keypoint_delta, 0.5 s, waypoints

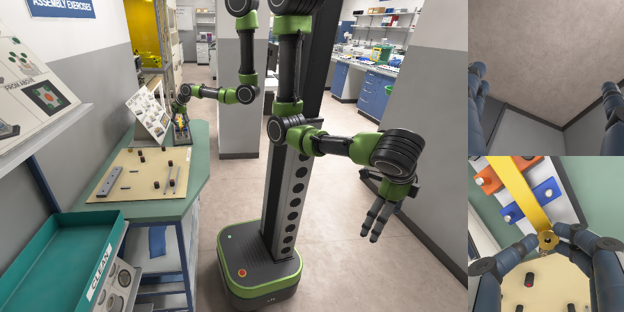R -311 549 1277, 0 100 0, 99 0 -17, 15, tips 0 -17 145, 12 16 146, -12 15 146. L 399 440 429, 6 100 -4, 81 -2 59, 126, tips 0 75 145, 12 -74 147, -12 -74 147. Base. Camera 649, 1 51 86, 100 -2 0

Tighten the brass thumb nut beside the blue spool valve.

R501500499494500484506500516t500496500i500503500m500504500 L500500500501500500501500500 B500500500
